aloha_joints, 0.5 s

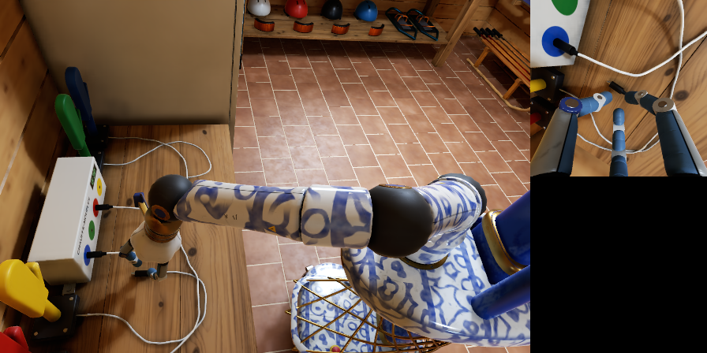R joints -44 58 -54 77 -125 -54 -27, 671 147 920, 28 4 -96, -95 -15 -28, 22, tips 0 -19 146, 16 10 147, -16 10 147. Torso joints 531. Base. Camera 486 431 1608, -5 -63 -77, -99 -8 13
[-0.769, 1.004, -0.947, 1.344, -2.181, -0.943, -0.464, 0.15, 0.000, -0.019, 0.146, 0.016, 0.010, 0.147, -0.016, 0.010, 0.147, 0.531, 0.000, 0.000, 0.000]

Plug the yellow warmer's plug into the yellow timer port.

[-0.673, 1.141, -0.911, 1.139, -2.202, -1.059, -0.397, 0.16, 0.000, -0.019, 0.147, 0.016, 0.010, 0.147, -0.017, 0.010, 0.147, 0.531, 0.000, 0.000, 0.000]
